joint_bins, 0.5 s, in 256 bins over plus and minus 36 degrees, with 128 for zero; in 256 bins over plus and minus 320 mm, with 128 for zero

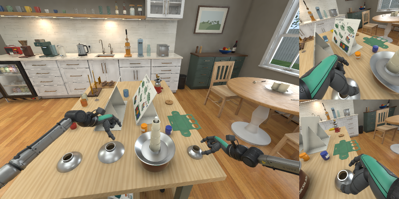R joints 52 79 -87 90 -113 -5 -108, 509 -391 67, 34 63 -70, 88 -48 0, 43, tips 15 7 124, 15 86 126, 6 44 74, -10 40 66, -22 39 60. L joints 53 30 -47 76 69 -55 17, 608 72 163, -13 -45 -88, -95 31 -1, 52, tips 15 -1 124, 15 -93 126, 6 -43 74, -10 -41 66, -21 -39 60. Torso joints 297. Base. Camera 124 -16 618, 86 -15 -50, -17 -99 1

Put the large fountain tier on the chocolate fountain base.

129 128 127 128 127 128 129 114 128 128 128 128 128 128 128 128 128 128 128 128 128 128 128 103 118 164 61 199 138 45 139 128 128 128 128 128 128 128 128 128 128 128 128 128 128 128 128 128 128 128
